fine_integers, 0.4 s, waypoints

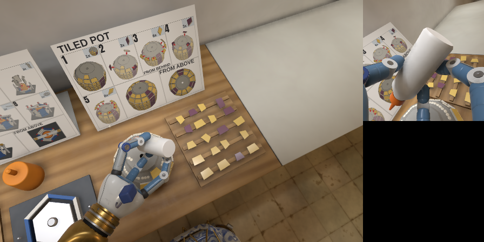R 485 14 256, 52 -84 -14, -62 -26 -74, 41, tips 0 -36 146, 20 13 145, -22 13 145. Base. Camera 351 42 713, 34 -22 -91, -44 -89 5
48531,1443,25639,13715,-18360,19800,4061,0,-3555,14643,1988,1287,14537,-2238,1257,14472,0,0,0

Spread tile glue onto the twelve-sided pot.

50003,3179,25713,8255,-24974,22447,2526,0,-2041,14168,1699,210,14246,-2283,602,14374,0,-1,0
